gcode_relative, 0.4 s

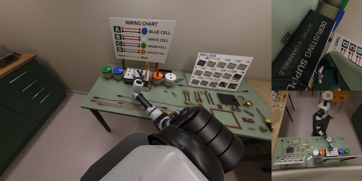R 539 -498 100, 20 -94 -27, 98 21 0, 2, tips 16 34 106, 18 59 108, 6 43 70, -10 41 62, -21 39 57. Base. Head -38 50. Camera 55 -52 657, 50 -39 -77, -61 -79 0

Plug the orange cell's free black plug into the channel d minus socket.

G91 G1 X1.1 Y-1.7 Z36.9 A0.6 B-0.1 C0.0 S6.6
M100 (thumb) 0.0 0.2 -0.2
M100 (index) 0.6 0.5 0.1
M100 (middle) 0.0 0.2 2.4
M100 (ring) 0.1 -0.4 1.9
M100 (little) 0.1 -0.3 2.3
